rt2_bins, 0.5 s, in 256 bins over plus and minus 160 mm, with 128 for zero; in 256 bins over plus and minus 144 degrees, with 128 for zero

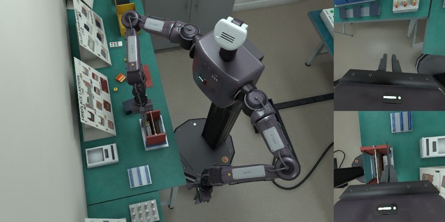R 416 -142 189, 16 37 -92, 91 -41 0, 2. L 450 359 156, 37 13 -92, -42 -86 -29, 13. Base. Camera 780 498 1748, -28 -35 -89, -80 60 2

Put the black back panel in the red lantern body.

0 127 128 84 128 128 128 255 128 128 128 128 128 128 225 128 128 128
